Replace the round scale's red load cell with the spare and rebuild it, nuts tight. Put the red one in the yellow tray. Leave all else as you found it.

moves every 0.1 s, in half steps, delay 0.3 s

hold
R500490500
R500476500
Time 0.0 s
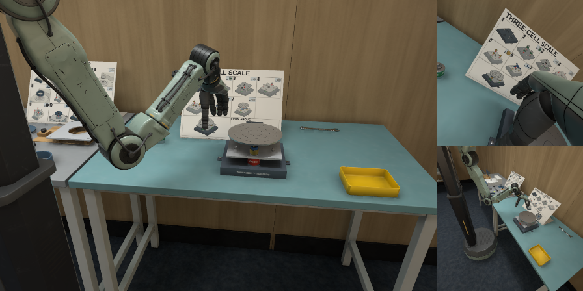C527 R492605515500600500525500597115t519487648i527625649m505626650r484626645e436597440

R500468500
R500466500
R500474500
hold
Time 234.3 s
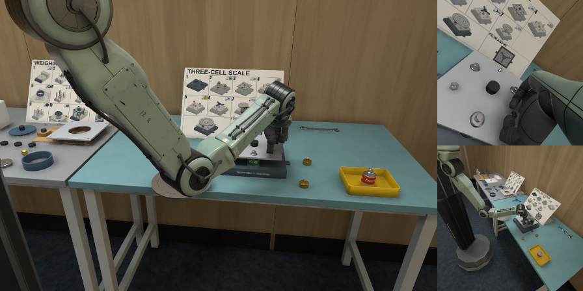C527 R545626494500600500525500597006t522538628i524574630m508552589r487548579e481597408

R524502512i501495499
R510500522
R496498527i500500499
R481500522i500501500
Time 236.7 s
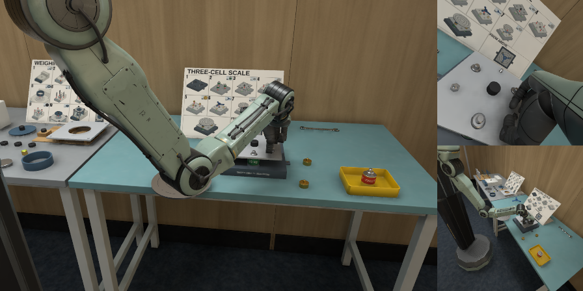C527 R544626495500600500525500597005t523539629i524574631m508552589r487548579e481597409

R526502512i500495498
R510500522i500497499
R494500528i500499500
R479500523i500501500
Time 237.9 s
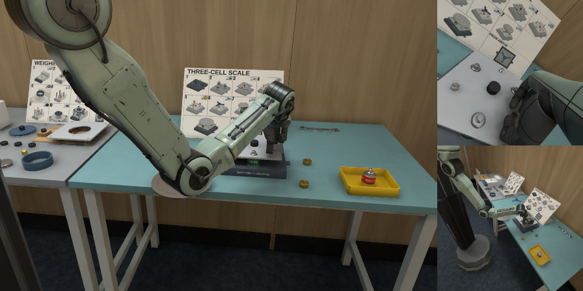C527 R544626495500600500525500597006t522539629i524574630m508552589r487548579e481597408

R526502512
R510500522
R494498528
R478500521
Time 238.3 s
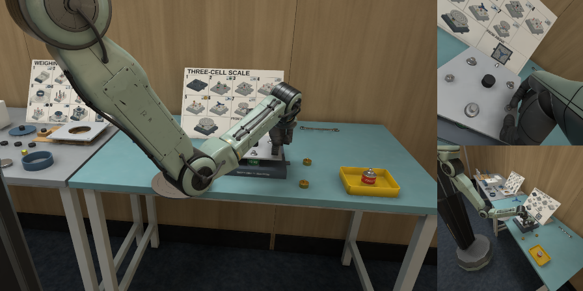C527 R549626492500600500525500597006t522539628i524576631m508552589r487548579e484595408

R472500511
R470500499
R470500490t505504499i500501500
R484502481t504504499
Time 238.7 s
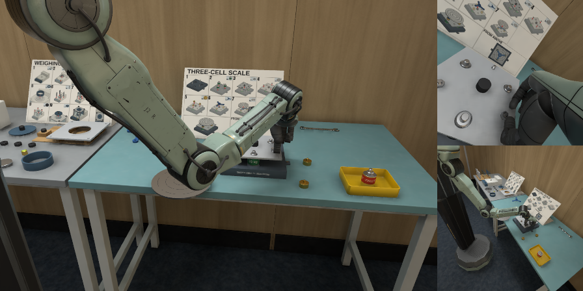C527 R550626496500600500525500597008t519536629i524574630m508552589r487548579e485594411

R503502473t501502500
R521500477t499500500
R531500486i500499500
R536502499
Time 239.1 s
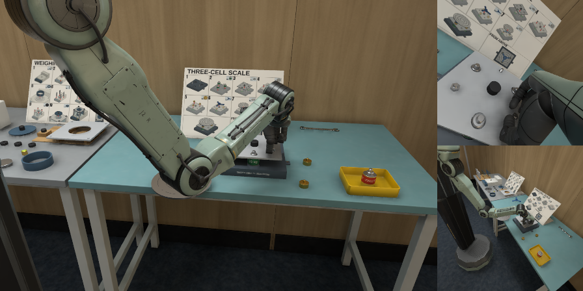C527 R544626494500600500525500597005t523539628i524574630m508552589r487548579e481597408

R528502511i500495499
R512500521
R494498528i500499500
R478500521
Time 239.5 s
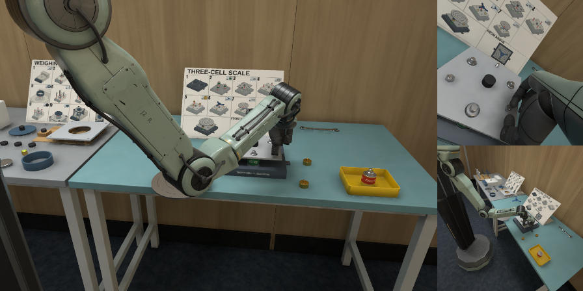C527 R549627492500600500525500597006t522539628i524576631m508552589r487548579e484595408

R472500511i500501500
R470500499t504503499
R470500490t506503499
R482502481t505504499
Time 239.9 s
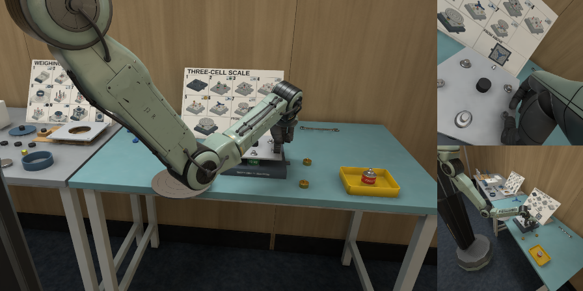C527 R550627496500600500525500597007t520537629i524573631m508552589r487548579e485594411

R501502476t502501500
R521500477t499500500
R531500486
R535502497i500497499
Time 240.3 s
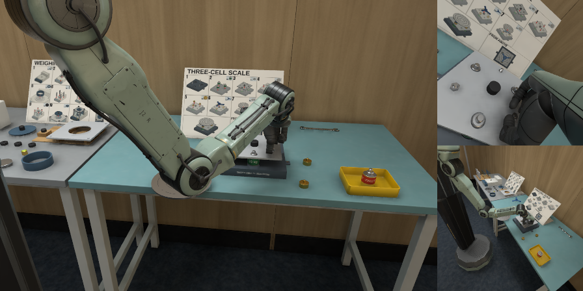C527 R544626495500600500525500597005t523539628i524574631m508552589r487548579e481597408

R527502509i500495498
R502500512i500497499
R479498512i500499500
R479500506i500501500
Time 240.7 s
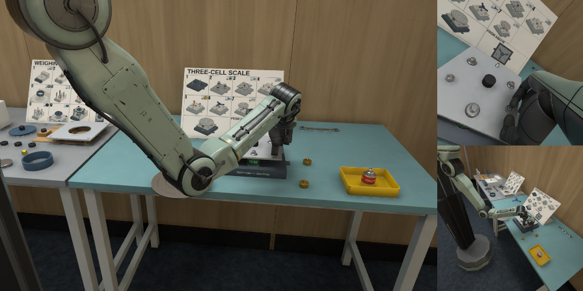C527 R549627492500600500525500597006t523539628i524576631m508552589r487548579e484596408

hold
hold
hold
R487498505
